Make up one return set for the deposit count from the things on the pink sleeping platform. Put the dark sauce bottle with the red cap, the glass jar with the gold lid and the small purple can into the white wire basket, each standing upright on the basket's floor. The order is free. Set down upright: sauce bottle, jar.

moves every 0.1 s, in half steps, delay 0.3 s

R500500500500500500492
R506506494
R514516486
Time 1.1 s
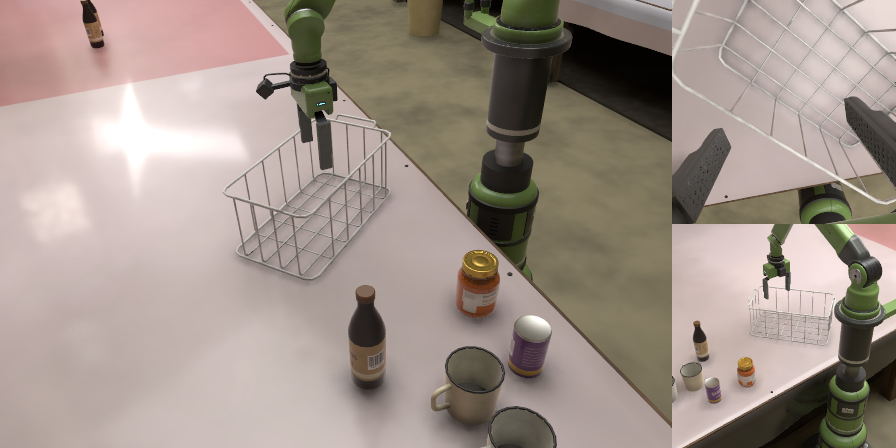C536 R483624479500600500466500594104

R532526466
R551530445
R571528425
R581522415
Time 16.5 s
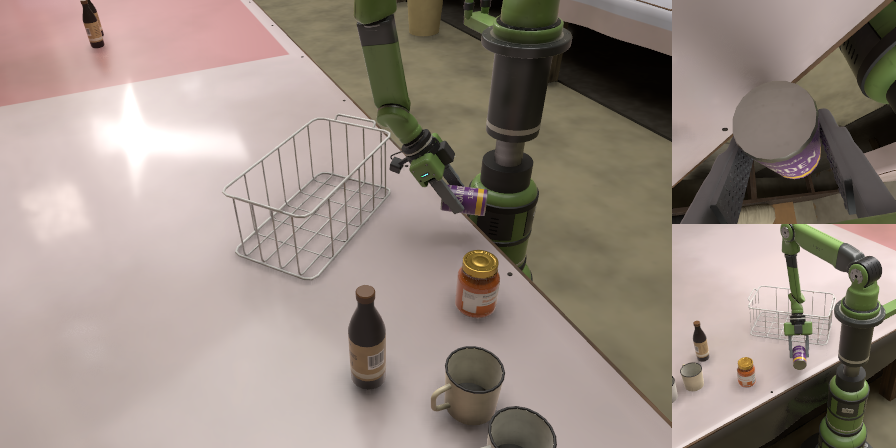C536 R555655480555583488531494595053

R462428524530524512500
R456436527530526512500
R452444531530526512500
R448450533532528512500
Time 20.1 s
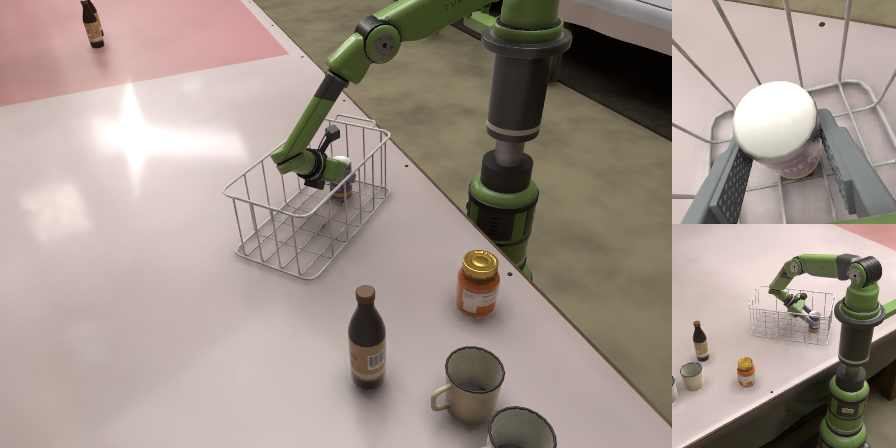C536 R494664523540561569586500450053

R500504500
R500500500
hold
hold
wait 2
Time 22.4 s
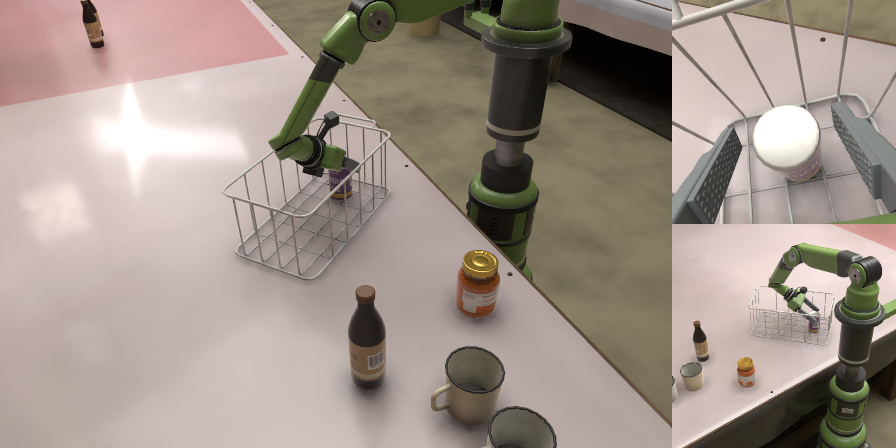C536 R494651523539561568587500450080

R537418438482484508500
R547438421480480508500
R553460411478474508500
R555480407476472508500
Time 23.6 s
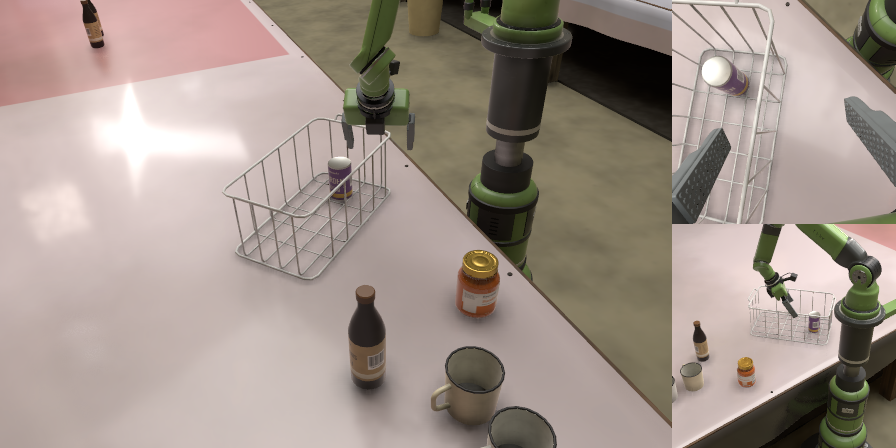C536 R516626483505589546599500490104

R553530407474470496500
R555530407474470496500
R559532403474470494500
R563534401476470492500
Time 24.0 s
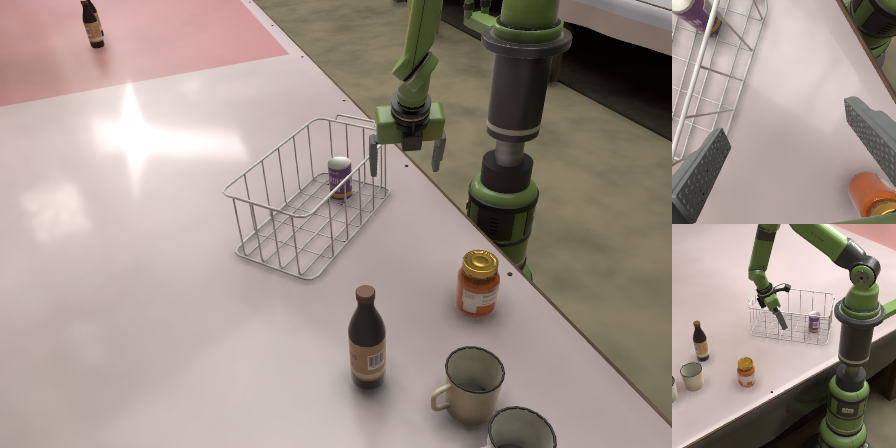C536 R526631466497595531599500510104

R565536397476470492500
R563536399478470492500
R561538405480472492500
R555538413484476492500
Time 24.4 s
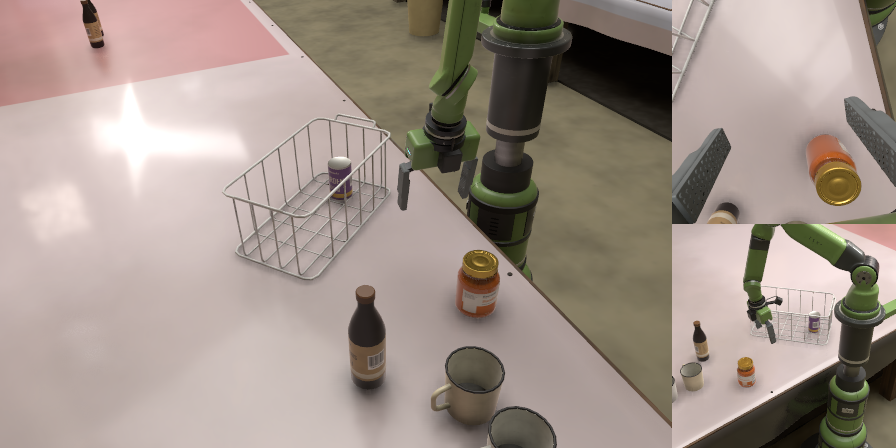C536 R538637448496599515596500530104

R543534435490484494500
R529528456494490496500
R514518480
R504508492498498498500
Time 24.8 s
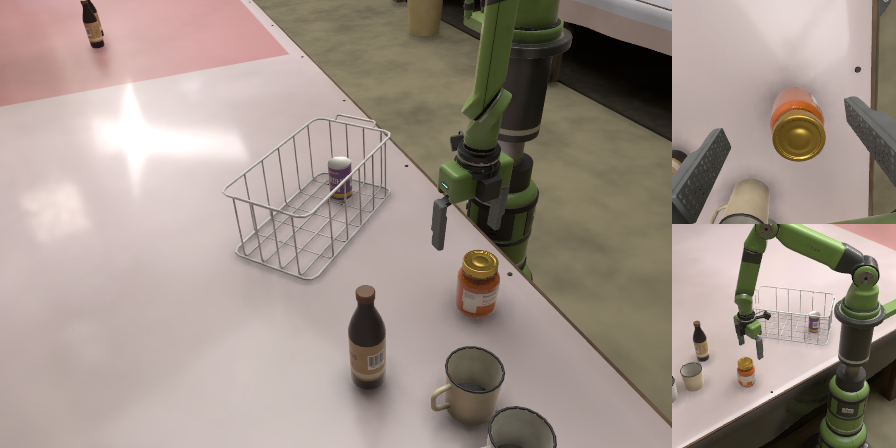C536 R549644430498600502589500546104

hold
hold
hold
R500512502
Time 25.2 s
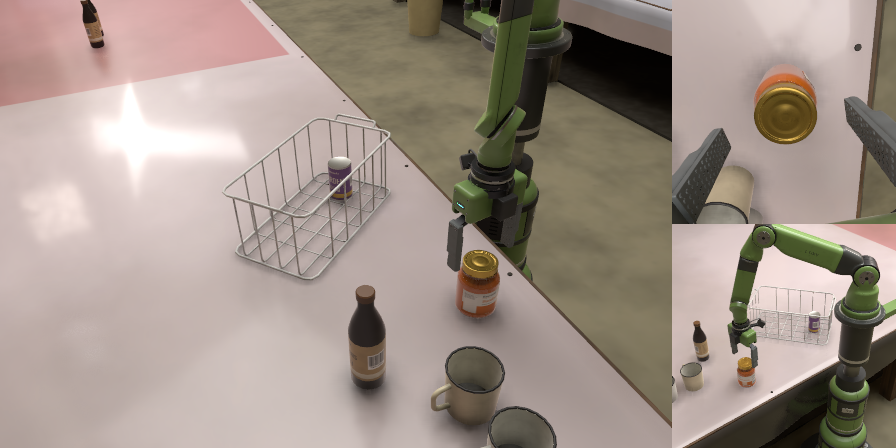C536 R552647426500600501587500548104

R502528502
R502552504
R500566502
R500572502
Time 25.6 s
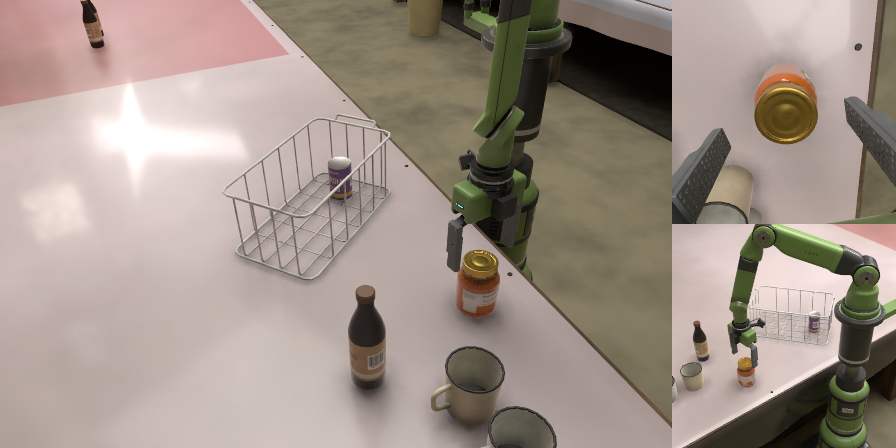C536 R552648426500600501587500548104

R500566500
R500550500
R500534500
R500518500
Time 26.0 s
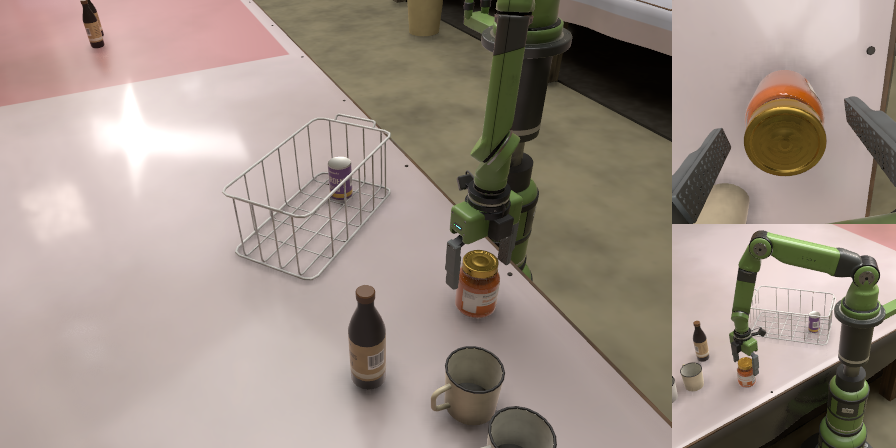C536 R552661427500600501587500548104

hold
hold
R500498500500500500460
R500498500500500500460
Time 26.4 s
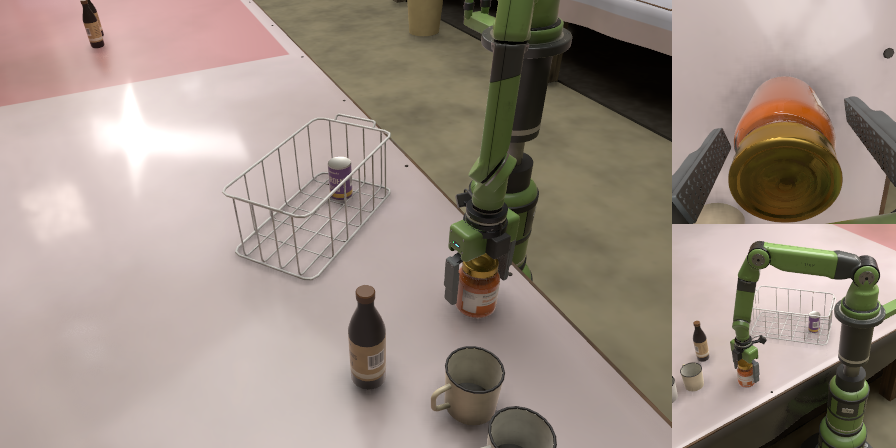C536 R552667427500600501587500548104

R500500500500500500460
hold
R500500500500500500460
R500500500500500500460
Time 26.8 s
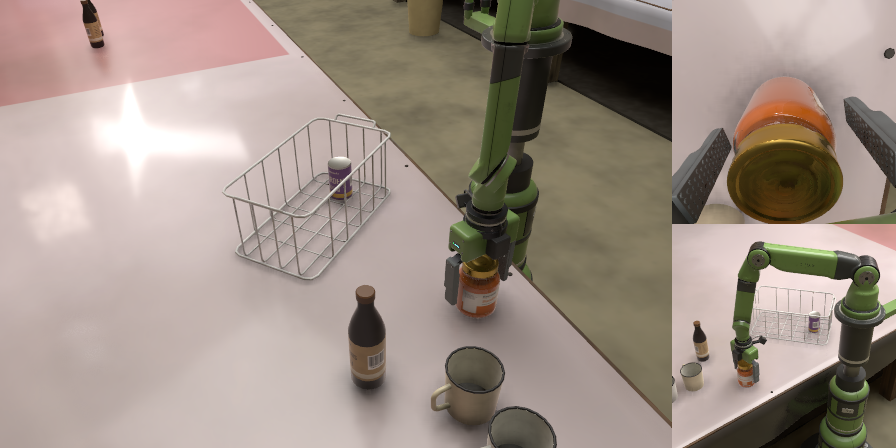C536 R552667427500600501587500548093

R500500500500500500490
R500500500500500500490
R500498500500500500490
R500488500
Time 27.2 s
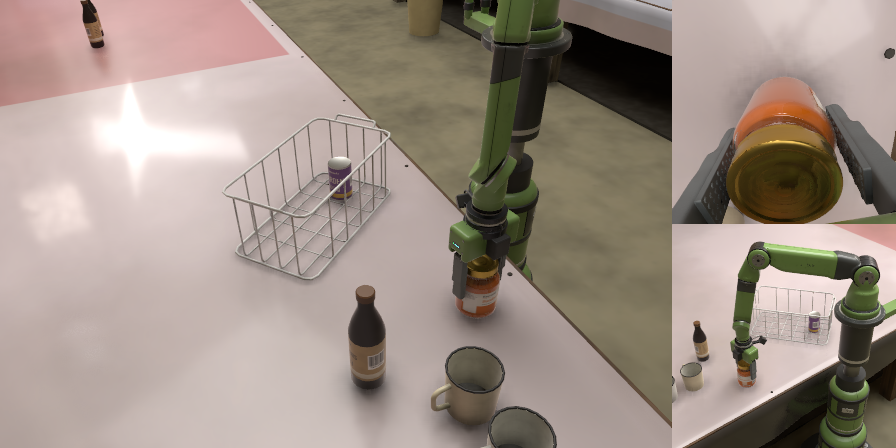C536 R552667427500600501587500548071

R500476500
R500458498
R500448498
R500446498
R500458500
R500476500
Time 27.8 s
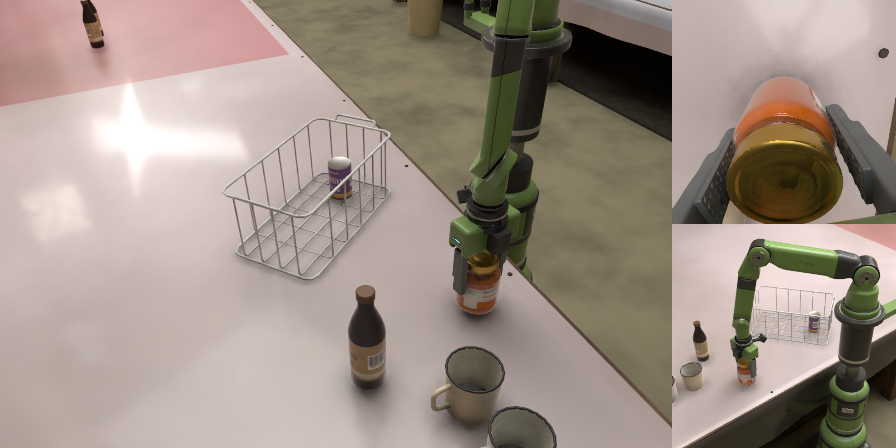C536 R552662427500600501588500548071

hold
hold
hold
R498480502500496500500
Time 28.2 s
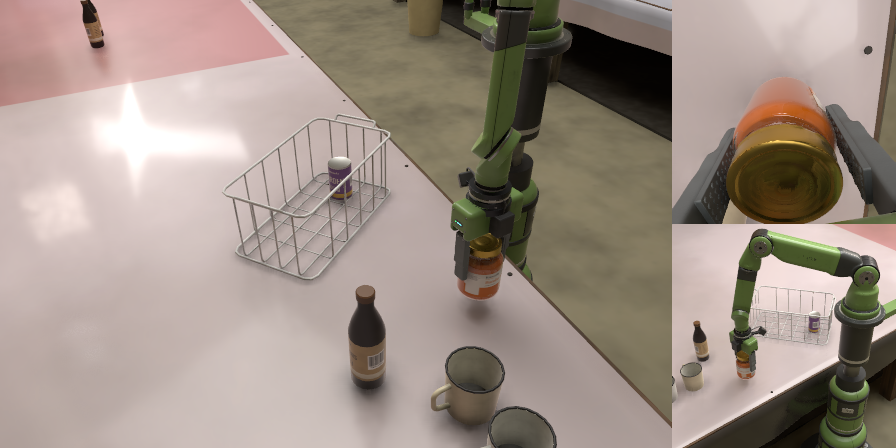C536 R552656427500600501588500548071

R496458504500492500500
R488428510498486500500
R478408518500480500500
R462398534500472500500
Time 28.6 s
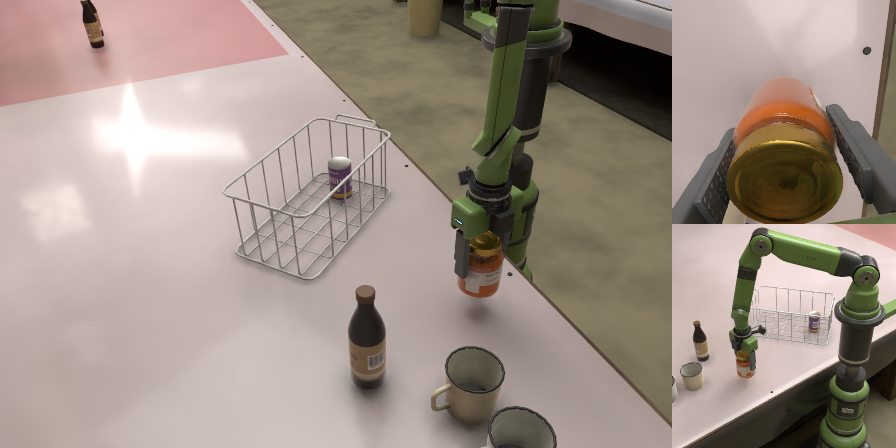C536 R552652427500600501586500551071

R449402551500466500500
R435416565500462500500
R427430571500462500500
R421446575502460500500
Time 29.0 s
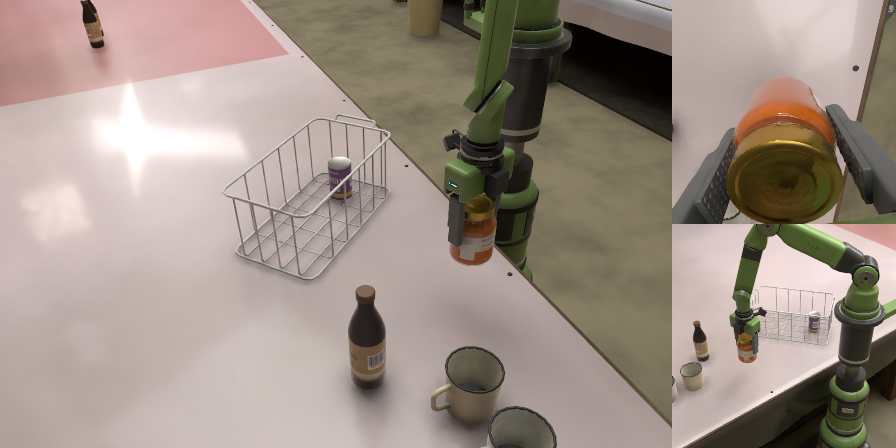C536 R545635433500600500576500565071

R421458575502458500500
R423468575502458500500
R423474575500458500500
R425478573500458500500
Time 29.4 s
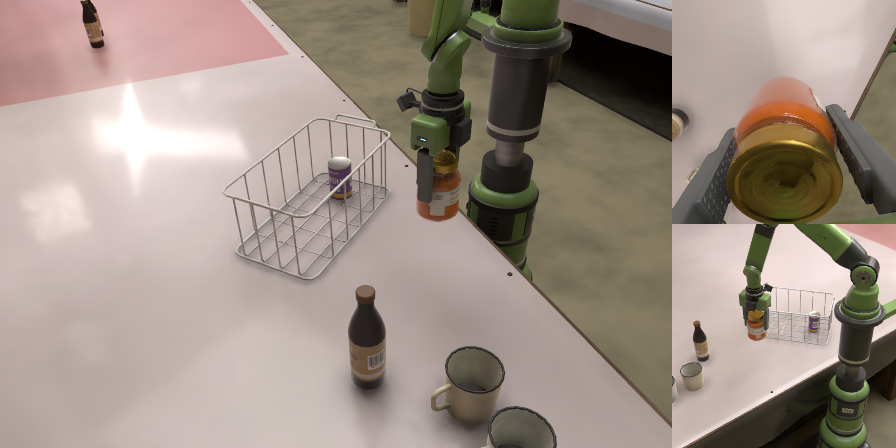C536 R531624447500600500557500582071

R423482573500458502500
R425486571500458502500
R423490571500458500500
R423492571500458500500
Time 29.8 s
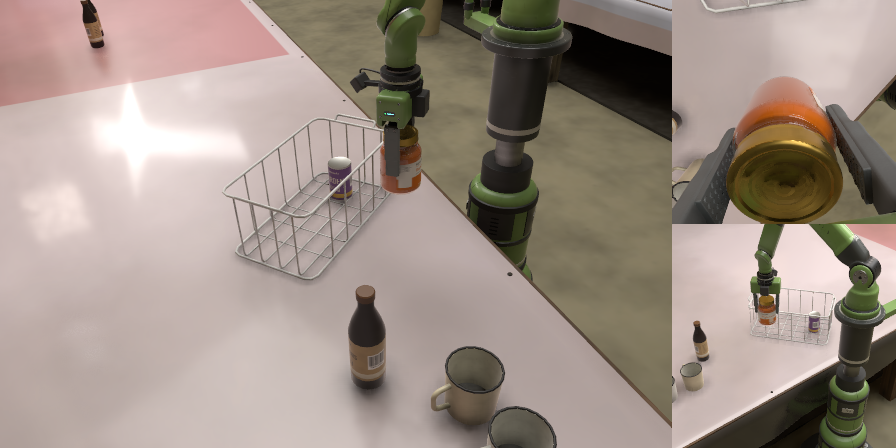C536 R517619461500600500532500595071

R421496575500458500500
R423500575500460502500
R421508575502458502500
R423526573502458502500
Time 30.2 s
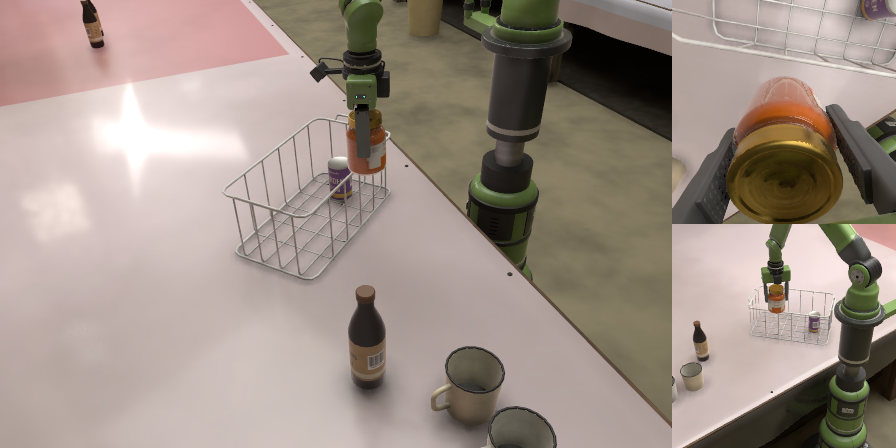C536 R503618475500600499505501600071

R427548571500458500500
R437574561500460500500
R449596549500460500500
R464612532500464502500
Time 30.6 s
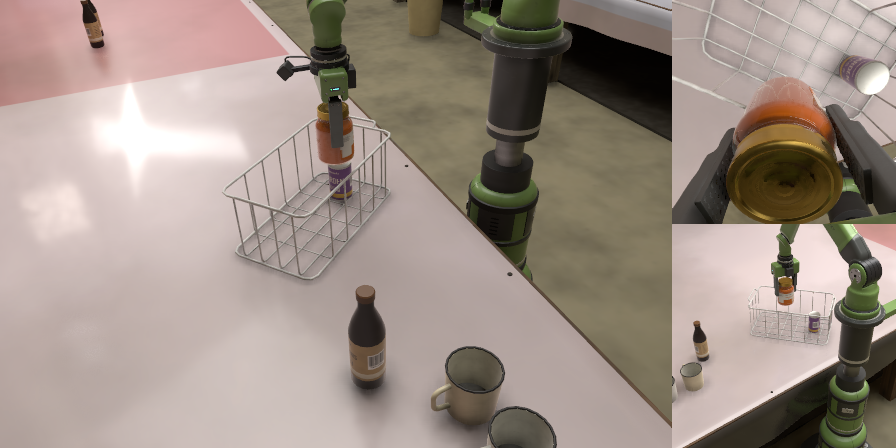C536 R488623489500600500477500597071

R476618522500468502500
R488618510500474502500
R494612504500480500500
R498590500
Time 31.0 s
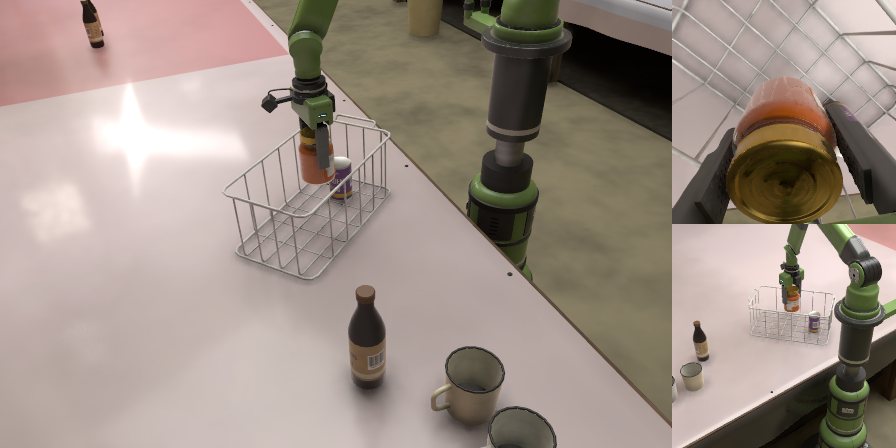C536 R480643497500600500454500589071

R500566500
R500540498
R500524498
R498510498
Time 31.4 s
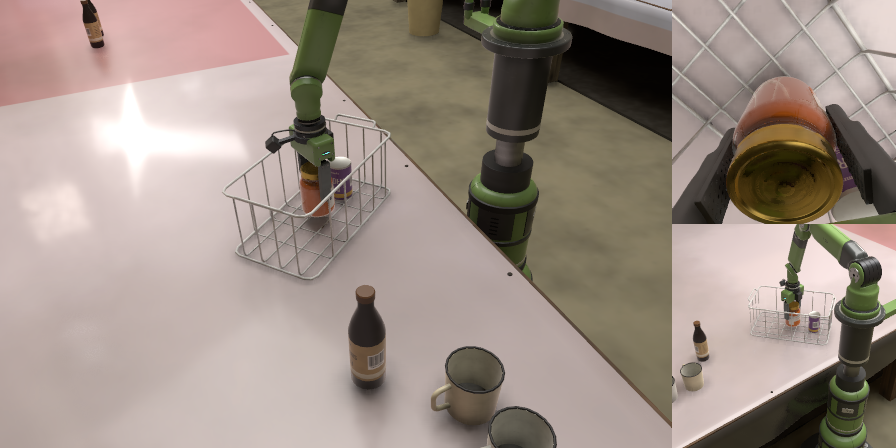C536 R480662498500600500447500585071

hold
R500500500
hold
hold
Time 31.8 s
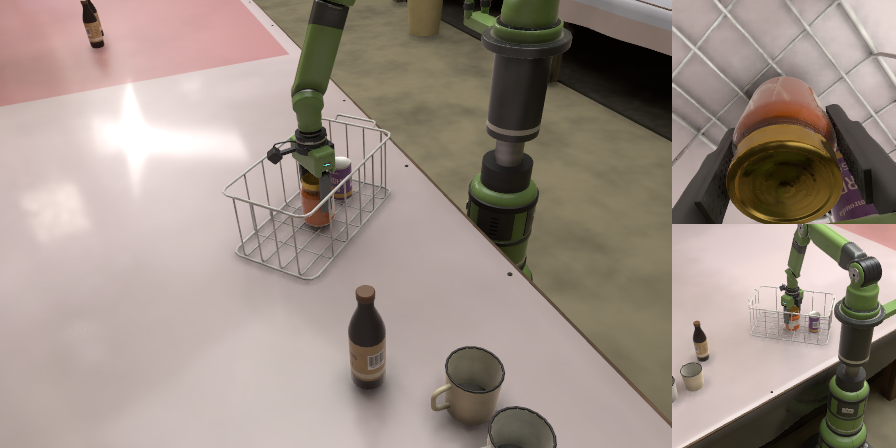C536 R480665497500600500447500585071

R500496500
hold
hold
hold
R500500500500500500525
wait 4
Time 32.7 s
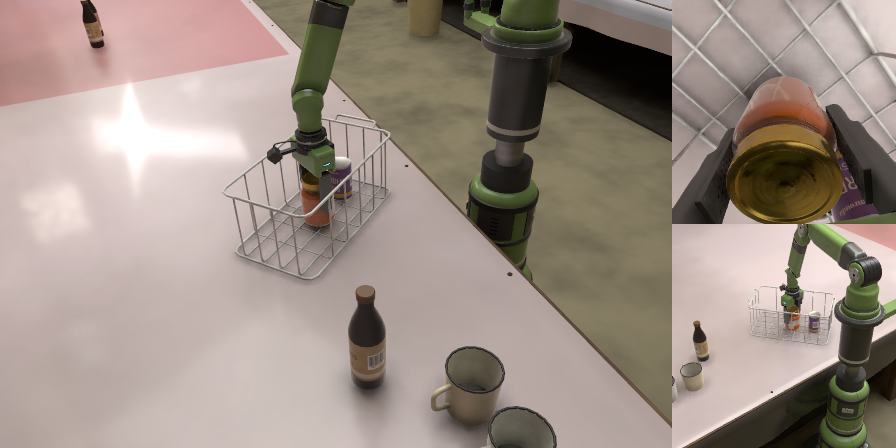C536 R480665497500600500447500585072

hold
hold
hold
R500486500
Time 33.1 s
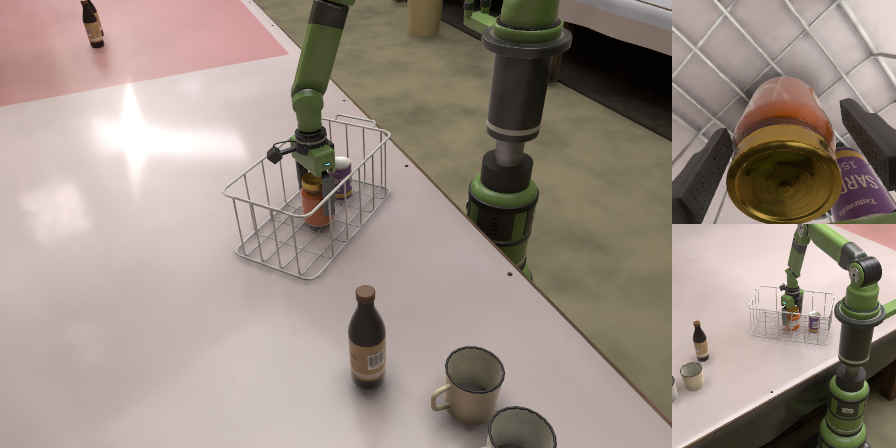C536 R480665497500600500447500585096

R500466500
R500434500
R500408500
R502392492500498502500
R504388480500498502476
R511400454498492502500
